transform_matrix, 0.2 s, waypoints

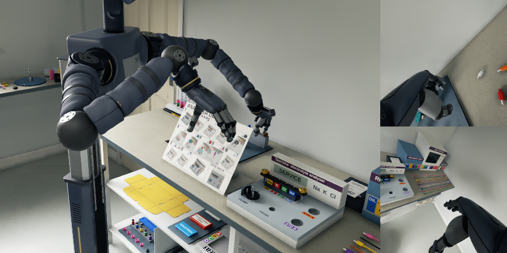R 487 -257 459, 0 0 -100, 100 0 0, 96, tips 15 -12 123, 21 106 124, 4 106 125, -13 107 122, -28 104 102. L 519 488 163, -16 8 -98, -49 -87 1, 25, tips 15 -19 124, 15 -74 125, 6 -44 74, -10 -40 66, -21 -39 60. Base. Camera 758 -1229 894, -30 87 -39, 94 33 3
right matrix: 0.001 1.000 -0.001 0.487 1.000 -0.001 0.001 -0.257 0.001 -0.001 -1.000 0.459; gripper: 0.096; thumb: 0.015 -0.012 0.123; index: 0.021 0.106 0.124; middle: 0.004 0.106 0.125; ring: -0.013 0.107 0.122; little: -0.028 0.104 0.102
left matrix: 0.858 -0.489 -0.160 0.519 -0.482 -0.872 0.082 0.488 -0.179 0.006 -0.984 0.163; gripper: 0.025; thumb: 0.015 -0.019 0.124; index: 0.015 -0.074 0.125; middle: 0.006 -0.044 0.074; ring: -0.010 -0.040 0.066; little: -0.021 -0.039 0.060
base: 0.000 0.000 0.000

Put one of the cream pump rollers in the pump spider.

right matrix: 0.001 1.000 -0.001 0.487 1.000 -0.001 0.000 -0.256 0.000 -0.001 -1.000 0.459
left matrix: 0.881 -0.424 -0.210 0.445 -0.412 -0.906 0.097 0.581 -0.231 0.001 -0.973 0.143; index: 0.015 -0.075 0.125; middle: 0.007 -0.044 0.074; little: -0.021 -0.039 0.059
